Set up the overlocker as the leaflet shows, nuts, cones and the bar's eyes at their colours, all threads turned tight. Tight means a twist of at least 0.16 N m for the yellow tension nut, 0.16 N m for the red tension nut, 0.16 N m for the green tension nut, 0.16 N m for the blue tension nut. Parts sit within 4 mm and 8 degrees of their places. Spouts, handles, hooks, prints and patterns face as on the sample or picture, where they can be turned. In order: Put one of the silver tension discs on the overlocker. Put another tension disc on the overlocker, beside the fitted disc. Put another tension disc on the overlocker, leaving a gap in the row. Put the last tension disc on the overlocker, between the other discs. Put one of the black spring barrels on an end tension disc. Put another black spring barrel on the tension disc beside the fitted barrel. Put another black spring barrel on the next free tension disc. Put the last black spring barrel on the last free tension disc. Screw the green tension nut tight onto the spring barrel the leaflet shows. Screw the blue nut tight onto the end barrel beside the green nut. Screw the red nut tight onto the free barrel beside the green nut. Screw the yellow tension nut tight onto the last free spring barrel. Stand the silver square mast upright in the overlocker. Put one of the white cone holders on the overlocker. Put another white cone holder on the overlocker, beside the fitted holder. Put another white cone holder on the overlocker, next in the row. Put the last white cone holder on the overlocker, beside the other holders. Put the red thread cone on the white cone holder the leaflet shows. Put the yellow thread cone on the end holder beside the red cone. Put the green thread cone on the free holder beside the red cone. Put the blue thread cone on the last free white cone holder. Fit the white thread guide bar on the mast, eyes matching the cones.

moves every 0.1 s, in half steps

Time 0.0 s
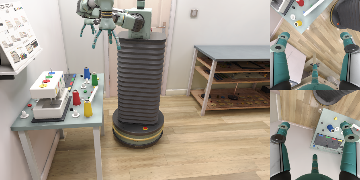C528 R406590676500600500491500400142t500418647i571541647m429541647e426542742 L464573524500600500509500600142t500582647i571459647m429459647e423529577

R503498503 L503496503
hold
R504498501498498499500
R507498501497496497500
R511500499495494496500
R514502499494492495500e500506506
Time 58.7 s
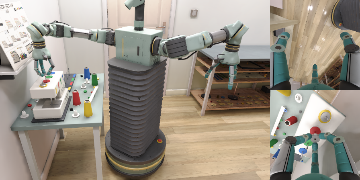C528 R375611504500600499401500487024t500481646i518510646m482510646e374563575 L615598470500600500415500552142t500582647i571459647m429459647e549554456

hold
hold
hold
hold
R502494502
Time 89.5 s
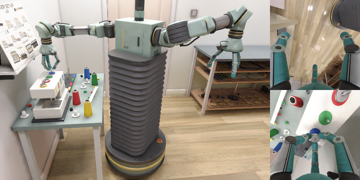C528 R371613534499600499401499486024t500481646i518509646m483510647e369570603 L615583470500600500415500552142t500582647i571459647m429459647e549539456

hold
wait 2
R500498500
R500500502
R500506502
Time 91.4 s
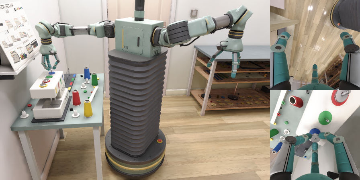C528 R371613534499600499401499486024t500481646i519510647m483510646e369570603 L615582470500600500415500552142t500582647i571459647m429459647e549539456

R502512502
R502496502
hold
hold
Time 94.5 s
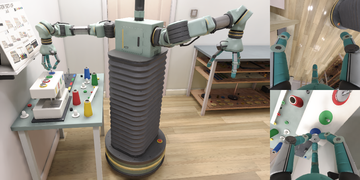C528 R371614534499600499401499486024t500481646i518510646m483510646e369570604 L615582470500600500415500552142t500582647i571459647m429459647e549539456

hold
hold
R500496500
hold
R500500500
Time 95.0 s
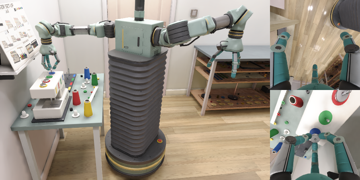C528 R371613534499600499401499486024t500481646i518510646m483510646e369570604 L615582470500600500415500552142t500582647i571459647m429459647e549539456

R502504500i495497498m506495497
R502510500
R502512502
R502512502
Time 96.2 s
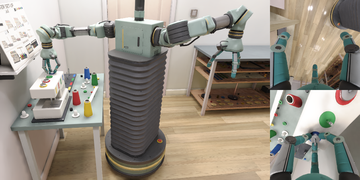C528 R371620534499600499401499486024t500481646i518510646m482509646e369573604 L615582470500600500415500552142t500582647i571459647m429459647e549539456

R502498502
hold
hold
hold
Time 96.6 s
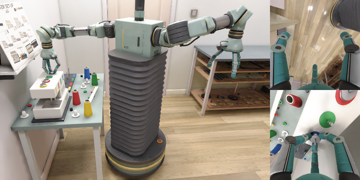C528 R371620534499600499401499486024t500481646i518510646m482509646e369573604 L615583470500600500415500552142t500582647i571459647m429459647e549539456

hold
Rm507496498
Rt500504498i496498498m505497498
Rt500501500i499499500m502499500
Rt500499500i501500500m499500500
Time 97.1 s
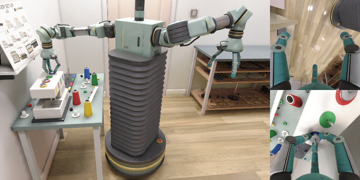C528 R371620534499600499401499486024t500480646i518510646m482510646e369573604 L615583470500600500415500552142t500582647i571459647m429459647e549539456

Rt500498500i502501500m498501500
Rt500497500i503502500m497502500
Rt500496500i504503500m496502500
Rt500495500m495503500
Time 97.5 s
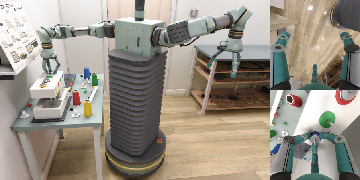C528 R371620534499600499401499486030t500477646i521511646m481511646e369573604 L615582470500600500415500552142t500582647i571459647m429459647e549539456

Rm494504501
Ri501501500m496503500
Rm499501500
hold
hold
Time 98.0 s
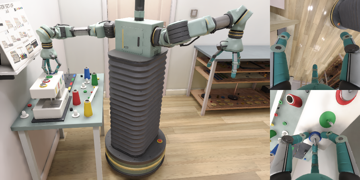C528 R371620534499600499401499486038t500473646i523513646m476514646e369573604 L615582470500600500415500552142t500582647i571459647m429459647e549539456

R502476502
R502454502
R499434504
R499430510
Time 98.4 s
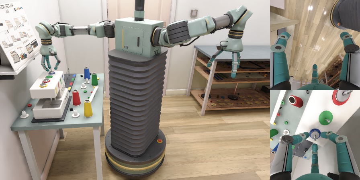C528 R371613534499600499401499486038t500473646i523513646m476514646e369570604 L615582470500600500415500552142t500582647i571459647m429459647e549539456

R491440531500502502500
R484456554498502502500
R483484586
R484506611500500500500
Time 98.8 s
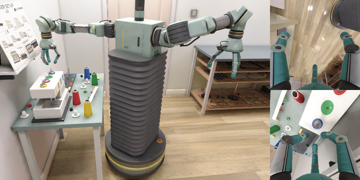C528 R369607543499600498401498487038t500473646i523513646m476514646e369565611 L615583469500600500415500552142t500582647i571459647m429459647e549539456

R487526628502500498500
R489534630
R493534614502498498500
R495526590
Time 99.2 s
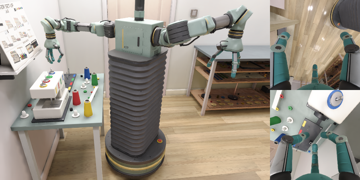C528 R367612563499600499401499487038t500473646i523513646m476514646e373565631 L615582470500600500415500552142t500582647i571459647m429459647e549539456

R498514554
hold
R501500508
hold
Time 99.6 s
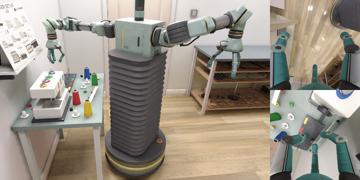C528 R366614568499600500401499486038t500473646i523513646m476514646e376565638 L615582470500600500415500552142t500582647i571459647m429459647e549539456

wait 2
R502498502
R502506502e499512496 L502508502e496512499
R502522500e499528496 L502524502e496528499
R502542500e499546496 L502544502e496548499
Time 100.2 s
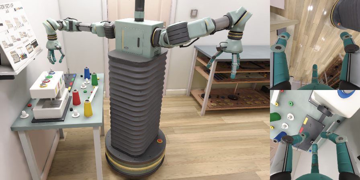C528 R366616568499600500401499486038t500473646i523513646m476514646e376566638 L615585470500600500415500552142t500582647i571459647m429459647e549541456

R502560500e499558496 L502560500e496562497
R502562500e499558496 L502564500e498566498
R502560502e499558496 L502560500e498564498
R502556502e499556496 L502556502e498560500
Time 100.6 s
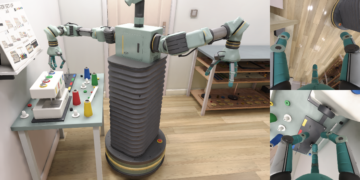C528 R366627568499600500401499486038t500473646i523513646m476514646e376575638 L615595470500600500415500552142t500582647i571459647m429459647e549551456

R502550502e499558496 L502550502e498556500
R502538502e497554493 L502540502e497544504
hold
hold
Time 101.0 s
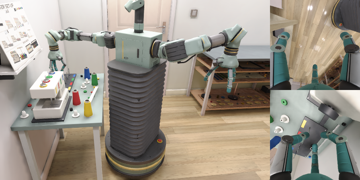C528 R367633568499600500401499486038t500473646i523513646m476514646e376583638 L615602470500600500415500552142t500582647i571459647m429459647e549558456

hold
R502500502
hold
hold
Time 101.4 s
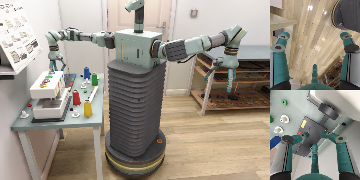C528 R366633568499600500401499486038t500473646i523513646m476514646e376584638 L615601470500600500415500552142t500582647i571459647m429459647e549558457

R502500500500498500500
R500502502498488500500
R498506502494474499500
R493510503490452501500
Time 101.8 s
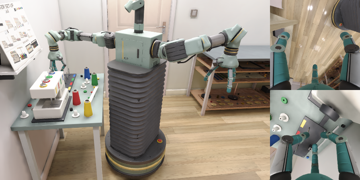C528 R366634568500600498402499478038t500473646i523513646m476514646e376584638 L615602470500600500415500552142t500582647i571459647m429459647e549558457

R491516505486434502500
R489520506483422506500
R489522506481416507500
R487522506480414509500
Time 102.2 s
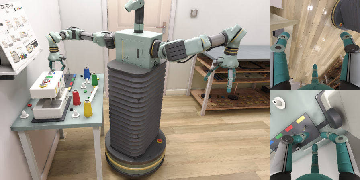C528 R364637569500599489420493440038t500473646i523513646m476514646e379583643 L615602470500600500415500552142t500582647i571459647m429459647e549558457

R487522504480412509500
R485522504480412511500
R485520504480412513500
R485522504477414517500
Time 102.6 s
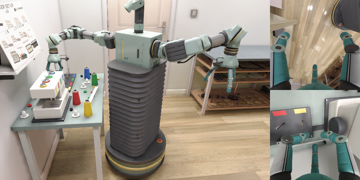C528 R362641569503598478459481411038t500473646i523513646m476514646e381581648 L615602470500600500415500552142t500582647i571459647m429459647e549558456

R485522504477414519500
R484522502479416521500
R484520500479416521500
R482522499481418521500
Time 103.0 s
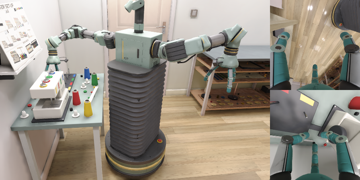C528 R359645569505595468506468406038t500473646i523513646m476514646e384580652 L615602470500600500415500552142t500582647i571459647m429459647e548558456

R482522497481418521500
R481522495480418523500
R481522493480418525500
R479522491480418525500
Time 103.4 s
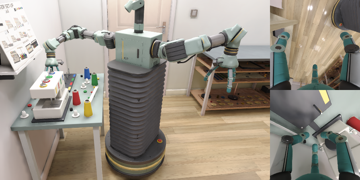C528 R356649567509591461551462423038t500473646i523513646m476514646e383581651 L614602470500600500415500552142t500582647i571459647m429459647e548558456

R479522491480418527500
R477522489480418527500
R478520487480418529500
R478522485482418530500
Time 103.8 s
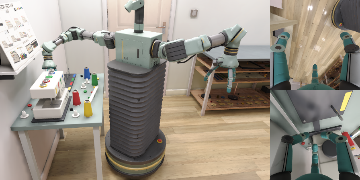C528 R352653565515589456584465459038t500473646i523513646m476514646e381583648 L614602470500600500415500552142t500582647i571459647m429459647e548558456

R476522482481420532500
R477522478481420532500
R477522476482424530500
R479520475484432528500
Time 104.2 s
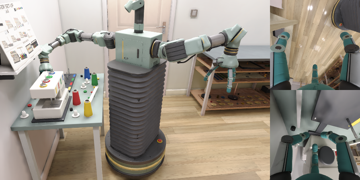C528 R348657562520587455598479503038t500473646i523513646m476514646e378586643 L614602470500600500415500552142t500582647i571459647m429459647e548558456

R480520471487444522500
R479520465490466515500
R476520456493488507500e479520448
R479518452493502503500e483514453
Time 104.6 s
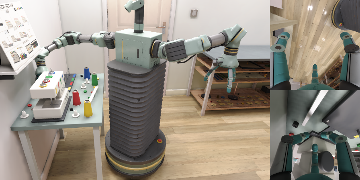C528 R344661555522586454597487523038t500473646i523513646m476514646e375590635 L614601470500600500415500552142t500582647i571459647m429459647e549558456

R481512449493510503500
R487504450491512505500
R492498446491514507500
R494496443487512508500
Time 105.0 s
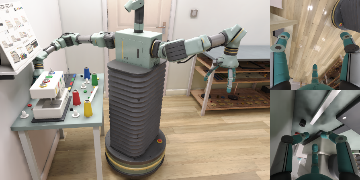C528 R341662547517584449598491517038t500473646i523513646m476514646e373591630 L614602470500600500415500552142t500582647i571459647m429459647e549558456

R497496439482510512500
R497500441478508513500
R499502441476506515500
R500506443476504515500
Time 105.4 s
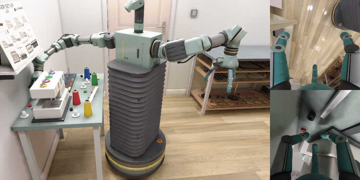C528 R340663536509578439599499513038t500473646i523513646m476514646e373593628 L615602470500600500415500552142t500582647i571459647m429459647e549558456

R502506444476502515500
R502508446478500513500
R504510446482500512500
R506510448489500508500
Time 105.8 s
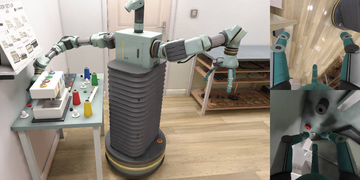C528 R340664527503571430599508513038t500473646i523513646m476514646e373596625 L615602470500600500415500552142t500582647i571459647m429459647e549558456

R505510450495500507500
R505508454499500506500e492508458
R504506460503500505500
R504504472
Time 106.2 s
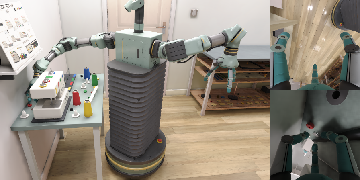C528 R341666519501571429599511513038t500473646i523513646m476514646e371598619 L615602470500600500415500552142t500582647i571459647m429459647e549558456

hold
hold
hold
hold
hold
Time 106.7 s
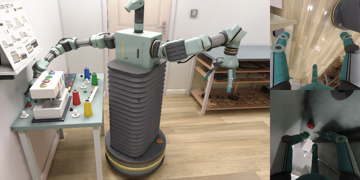C528 R341667518501571430599511513038t500473646i523513646m476514646e371598617 L615602470500600500415500552142t500582647i571459647m429459647e549558456

Re501514496
Re504522501
Re506530503
Re507530505
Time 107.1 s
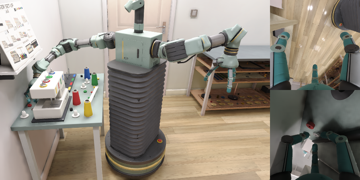C528 R341667518501571430599511513038t500473646i523513646m476514646e372600618 L615602470500600500415500552142t500582647i571459647m429459647e549558456

Re508532503
Re508532501
Re508530501
Re508532499
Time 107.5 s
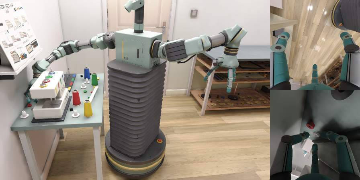C528 R341666518501571430599511513038t500473646i523513646m476514646e373605619 L615602470500600500415500552142t500582647i571459647m429459647e549558456

hold
hold
hold
hold
R504500488506500501500
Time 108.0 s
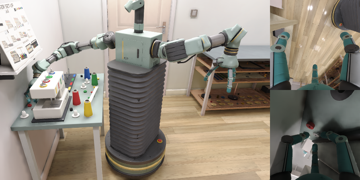C528 R341667518501571430599511513038t500473646i523513646m476514646e374608620 L615602470500600500415500552142t500582647i571459647m429459647e549558456

R505502477510500501500
R507504467516500500500
R507506465520500499500
R506504471522500499500
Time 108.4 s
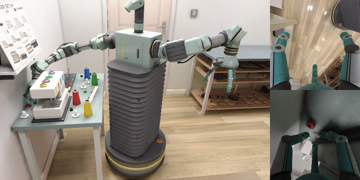C528 R342668514501576435599510514038t500473646i523513646m476514646e373608613 L615602470500600500415500552142t500582647i571459647m429459647e549558456

R508504475522500499500
R507500481523500497500
R506500487523500497500
R504498488523500497500
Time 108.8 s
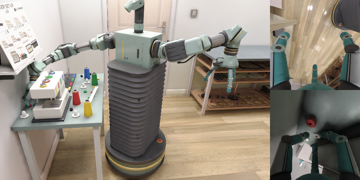C528 R343669510503584446599507515038t500473646i523513646m476514646e372608605 L615602470500600500415500552142t500582647i571459647m429459647e549558456

R503500492525500498500
R503498494523500497500
R505498497523500497500
R504496501521500497500
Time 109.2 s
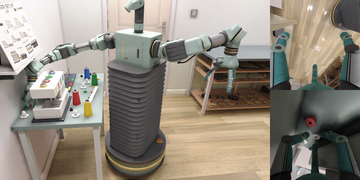C528 R343669509504590457599503516038t500473646i523513646m476514646e372607598 L615602470500600500415500552142t500582647i571459647m429459647e549558456

R504496501519500497500
R502496502514500498500
hold
hold
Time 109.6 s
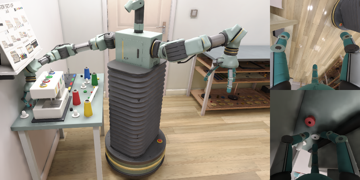C528 R343669510505594465599500516038t500473646i523513646m476514646e372606593 L615602470500600500415500552142t500582647i571459647m429459647e549558456

hold
hold
R502500500504500501500
R503502496514500502500
R503506492524502503500
